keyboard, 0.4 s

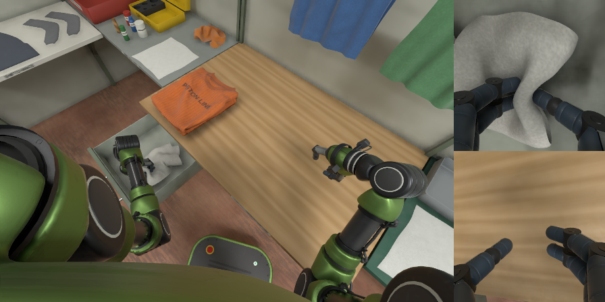R 306 576 283, 2 93 36, 66 26 -71, 39, tips 0 -28 145, 12 27 146, -12 28 147. L -380 880 390, 18 96 19, -66 26 -70, 11, tips 0 11 139, 12 -17 143, -12 -17 143. Base. Head 15 60. Camera 1557, 0 87 50, 100 0 0

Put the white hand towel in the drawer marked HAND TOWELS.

L> d4 w3 i2 l2 x11 thumb 0 4 5 index 0 -2 2 middle 0 -3 3
